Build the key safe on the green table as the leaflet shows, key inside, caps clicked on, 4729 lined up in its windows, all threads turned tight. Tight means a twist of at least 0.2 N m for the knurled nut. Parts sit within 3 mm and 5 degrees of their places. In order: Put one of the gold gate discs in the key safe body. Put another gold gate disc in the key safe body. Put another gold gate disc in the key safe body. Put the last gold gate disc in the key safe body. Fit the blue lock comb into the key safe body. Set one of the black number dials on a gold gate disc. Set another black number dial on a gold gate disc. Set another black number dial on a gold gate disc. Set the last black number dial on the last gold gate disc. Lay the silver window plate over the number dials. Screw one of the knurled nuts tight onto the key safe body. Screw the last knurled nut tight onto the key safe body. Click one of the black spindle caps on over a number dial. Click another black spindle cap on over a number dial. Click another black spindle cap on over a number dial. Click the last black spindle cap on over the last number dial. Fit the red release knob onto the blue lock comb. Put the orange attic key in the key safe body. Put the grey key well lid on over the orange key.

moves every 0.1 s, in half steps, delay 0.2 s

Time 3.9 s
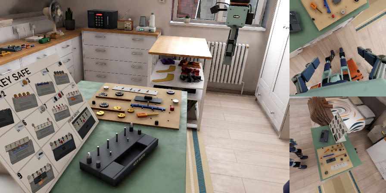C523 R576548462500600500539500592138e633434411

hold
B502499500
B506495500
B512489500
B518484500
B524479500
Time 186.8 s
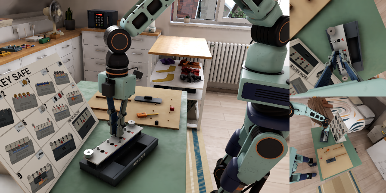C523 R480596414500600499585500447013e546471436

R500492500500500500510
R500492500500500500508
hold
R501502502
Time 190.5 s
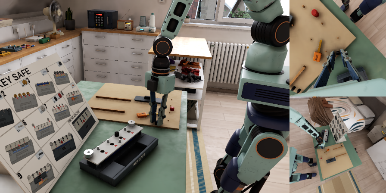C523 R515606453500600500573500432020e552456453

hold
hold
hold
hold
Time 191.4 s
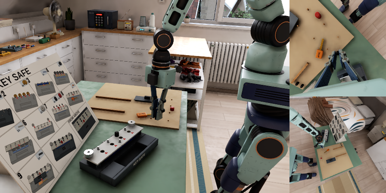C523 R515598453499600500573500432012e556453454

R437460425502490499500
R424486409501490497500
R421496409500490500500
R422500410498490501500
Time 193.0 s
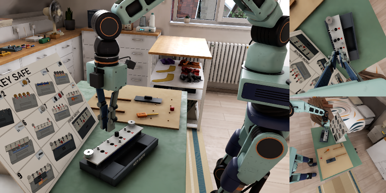C523 R474585405500600501584500446012e547473432

R500522500
R500540500
R500540500
R500528500
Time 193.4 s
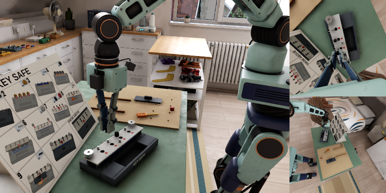C523 R474588405500600500584500446012e546474432

R503520501
R500516500
hold
hold
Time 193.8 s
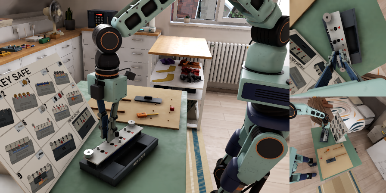C523 R475594405500600500584500446012e544477431

hold
hold
R500508500
R500514500
R500518500
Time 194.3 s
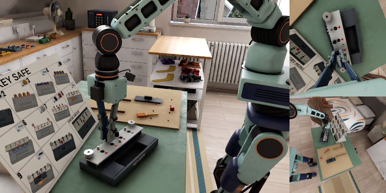C523 R474595405499600500584500446012e544478431

R500518500e493508505
R500520500
hold
hold
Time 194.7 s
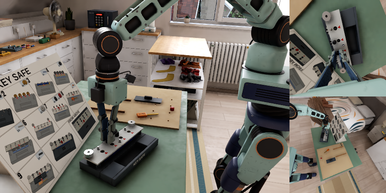C523 R474596405499600500584501446012e544479431

R500506500
R500496500
R500494500
hold
hold
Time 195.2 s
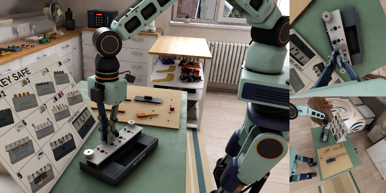C523 R474596405500600500584500446012e544478432

R500494500500500500510
R500494500500500500508
R500494500
hold
hold
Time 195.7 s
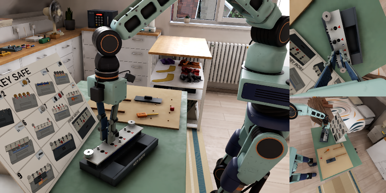C523 R474595405499600500584500446020e544478432

hold
R499476506
R497454514500496500500
R495452528500472500500
R494472541500444500500
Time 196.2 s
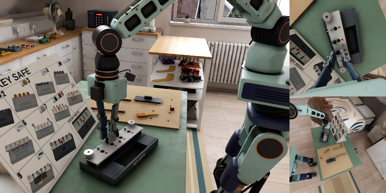C523 R474594405500600500584500446021e544477432

R489488551497428499500
R487496559497424499500
R486500565498422501500
R485500563497420502500
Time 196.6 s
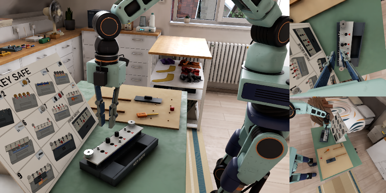C523 R473586413499600499598501478021e544471440

R487500562497420502500
R486500565499420503500
R486500565499420503500
R487500562498422504503
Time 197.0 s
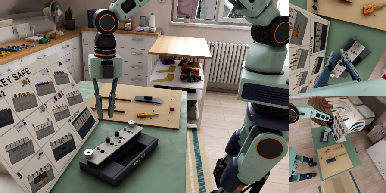C523 R470586427499600496593502537021e541469453

R487502567498422504500e491504572
R486500565498422504500
R486500565499420506500
R486500565499420506500
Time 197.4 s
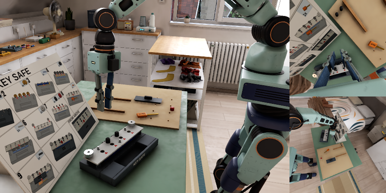C523 R467586441498600494557506582024e539469467

R487500562499422506500
R485502563499420506500
R483502560498420508500
R476500557498420508500
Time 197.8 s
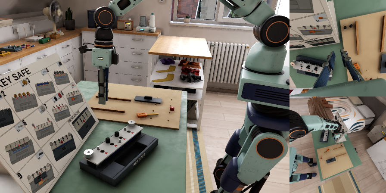C523 R464586454498600492501508600024e538472480

R468500549498422508500
R459502540498422508500
R452502535500420510500
R448506530500422510500
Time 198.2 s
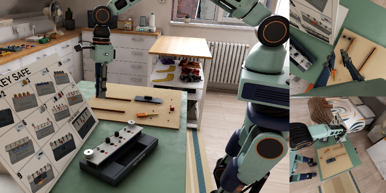C523 R458586467497599489444507583024e537477492

R454514524501428509500
R461526517501438509500
R471540510500462507500
R481552508499486503500
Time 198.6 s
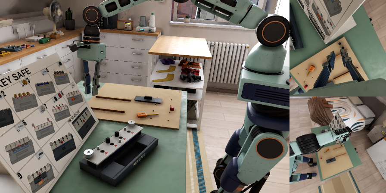C523 R448587473498599487408503539024e532490496

R492542503
R498528501
R500510500
R500504500
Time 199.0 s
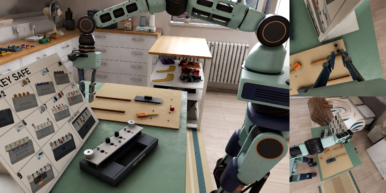C523 R444597475498599486402501522024e529501495

hold
hold
R501516502
R501532502501500502500
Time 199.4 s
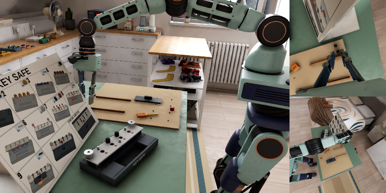C523 R444598475497599486403500522024e529501495

R501534502
R501524502
R500516500
R500512500
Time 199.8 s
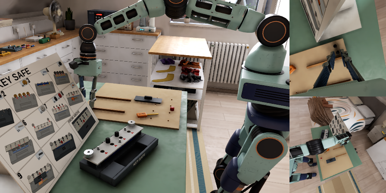C523 R444604475496599487403500522024e528503495

R500506500
R500502500
hold
hold
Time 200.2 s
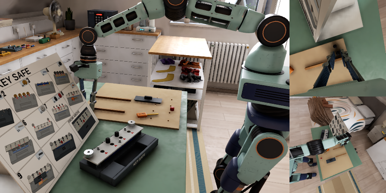C523 R444606476496599487403499522024e528505495

R500500500500500500483
hold
hold
hold
hold
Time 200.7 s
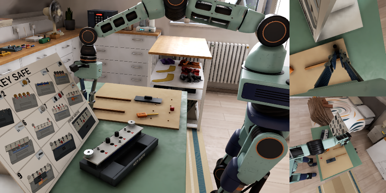C523 R444606475496599487403499522013e528505495

hold
hold
hold
R500474500
R502444499
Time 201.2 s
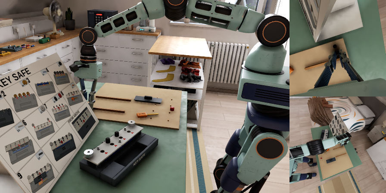C523 R444606476496599487403499522013e528505495

R512414497e518442512
R530404491499502498500e531422520
R565426482499508498500e545402527
R596464466499512498500
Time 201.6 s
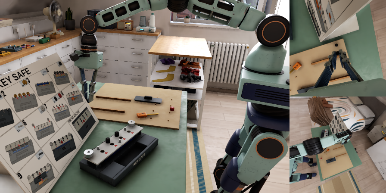C523 R446593475496599487403499523013e530497496

R597488444502514499500
R580496419501514497500
R547502395501514497500
R518502381499512498500
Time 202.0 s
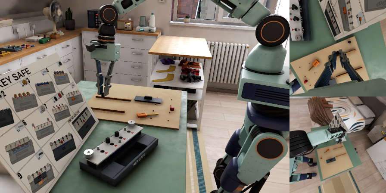C523 R464585466494599488405498531013e541476500

R505500376499512498500
R499500375500512500500
R499500375498512501500
R500500376498512501500
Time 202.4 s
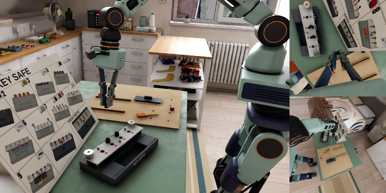C523 R468585440495599488409500540013e540471487

R502500378498512501500
R500500379499512503500
R500500393499510503500
R501498412498508501500
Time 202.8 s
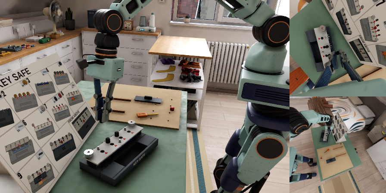C523 R469585414493599488412500548013e536473470

R501500441498506501500
R501500466e496510481
R502500484e497506495
R499500496500500500500e497504499
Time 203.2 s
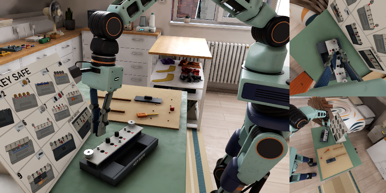C523 R469585397492599489415499553013e535477456

hold
hold
R502518499
R503536498
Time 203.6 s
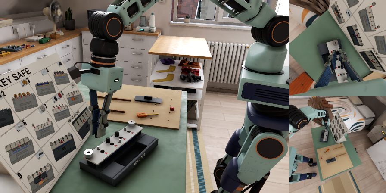C523 R469585396492599489415499553013e535478456

R502538499
R500528500
R500520500
R500514500
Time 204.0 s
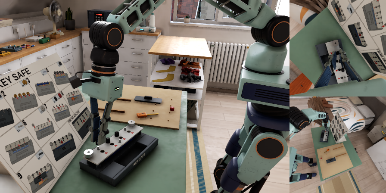C523 R469591396492599489415499553013e534481455

R500508500
hold
hold
R500500500
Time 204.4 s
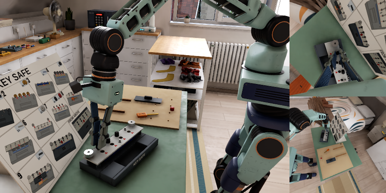C523 R469594396492599489415499553013e533482454

hold
R500506500
R500514500
R500518500
R500518500
R500518500
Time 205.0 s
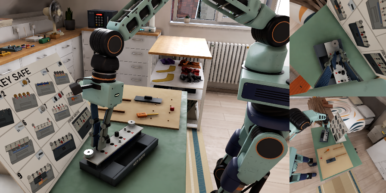C523 R469595396492599489415499553013e533483454

hold
hold
R500506500
R500496500
R500492500
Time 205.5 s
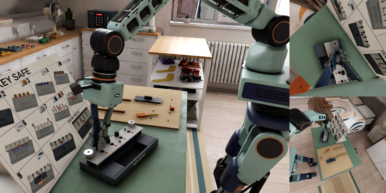C523 R469595396491599488415499553013e533483454

hold
hold
R500492500500500500510
R500492500500500500508
hold
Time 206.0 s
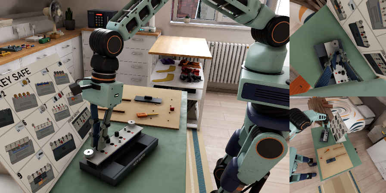C523 R469595396492599489415499553013e533483454

hold
hold
hold
hold
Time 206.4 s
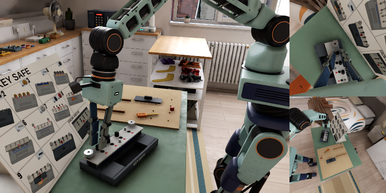C523 R469594396492599489415499553021e533483454

R500476507
R501454519
R501456558498496501500
R500474597497490499500
R499488619496488501500
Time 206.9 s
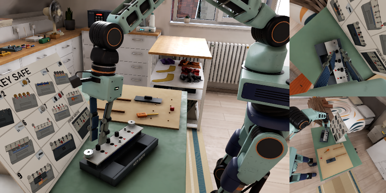C523 R469589397492599489415499553021e534479456

R498496625496486501500
R501500625494486499500
R500502624496488498500e515498596
R498502625497488499500
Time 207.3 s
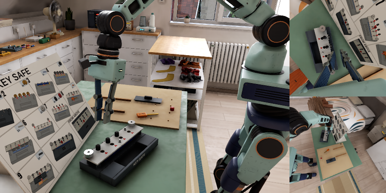C523 R469586421491599485411499546021e537472474

R497502623496488501503
R494500623496488501500
R483500618496488501500
R448502591496486501500
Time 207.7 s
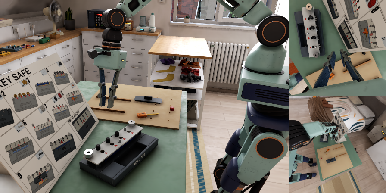C523 R468586448493598481407500538022e541472494

R412504560496486501500
R397518527497486502500
R404534505497488502500
R437546497
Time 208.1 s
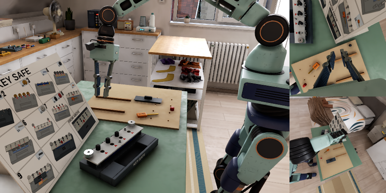C523 R457586468494597476404501528024e539482505

R469550497
R489538498
R496524498
R499510498
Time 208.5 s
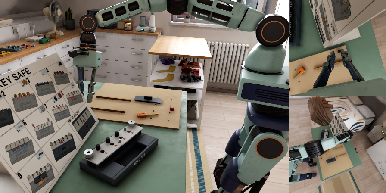C523 R443595469495597474403501522024e530501499

hold
hold
hold
R501516502
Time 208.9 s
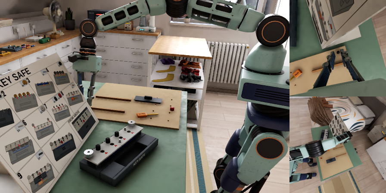C523 R443598469494597475403500523024e530502498

R501532502
R501534502
R500526500
R500518500
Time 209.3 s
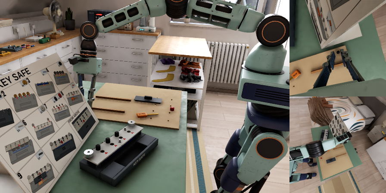C523 R443601469494597475403500523024e529504499

R500514500
hold
hold
hold
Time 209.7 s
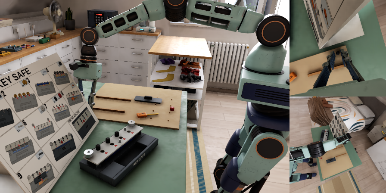C523 R443605469494597475403500523024e529507498

R500500500501500502483
hold
R500500500500500500500
hold
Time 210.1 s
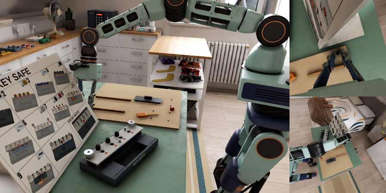C523 R443606469494597475403500523023e529506498

hold
hold
hold
hold
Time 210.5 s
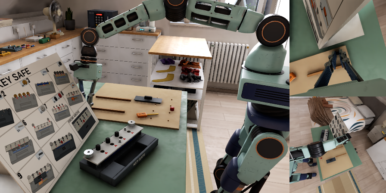C523 R443606469494597475403500523013e529506498

R500472500
R503440501
R516410502
R536402500500504500500e536414528
R568426497499510498500
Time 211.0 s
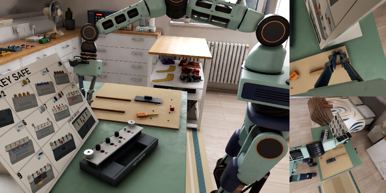C523 R443600469493597475403499523013e530502499

R599464493499514498500
R608490470499516498500
R603498442499518498500
R582500410501518497500
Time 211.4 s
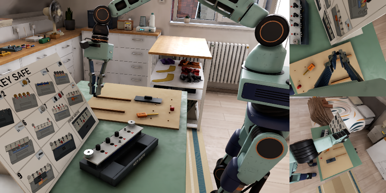C523 R457585468491597476404499529013e541481506

R564502391501518497500
R551500383501516497500
R550500381500516500500
R543498396498514501500
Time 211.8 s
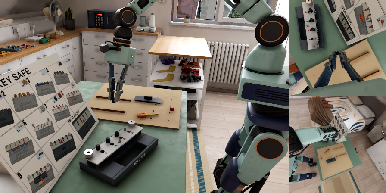C523 R474584454489597477409499540013e548466499

R535500416498512501500
R522500444499508498500
R514500464499504498500
R506498484
